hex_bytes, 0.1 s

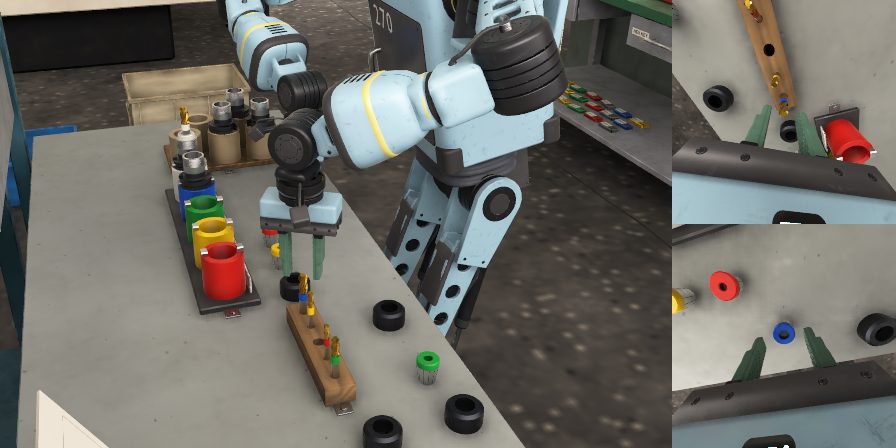R -61 665 1330, -1 100 0, -30 0 95, 54. L -50 619 997, 0 100 1, -98 0 20, 35. Base. Camera 727, 0 48 88, 100 0 0

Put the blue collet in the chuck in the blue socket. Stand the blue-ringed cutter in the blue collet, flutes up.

7FE80083980080080083380280685B800800800AD9800800800
